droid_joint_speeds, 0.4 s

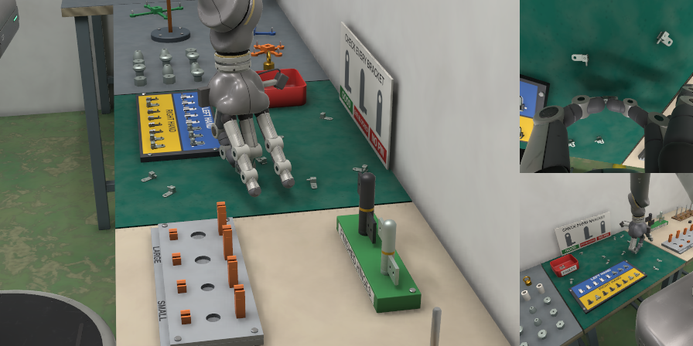R joints 5 47 -21 102 14 38 17, 575 -213 805, 2 -5 -100, 40 -92 6, 1, tips 0 -14 158, 30 122 160, 0 10 160, -30 120 161. Torso joints 758. Camera 521 -1571 1446, 6 90 -43, 100 -8 -2

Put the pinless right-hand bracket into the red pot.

[-0.63, -0.01, -0.27, -0.01, 0.10, 0.20, 0.89, 1.00, 0.000, 0.003, 0.001, 0.000, -0.015, 0.009, 0.000, 0.001, 0.003, 0.000, -0.005, 0.005, 0.000]
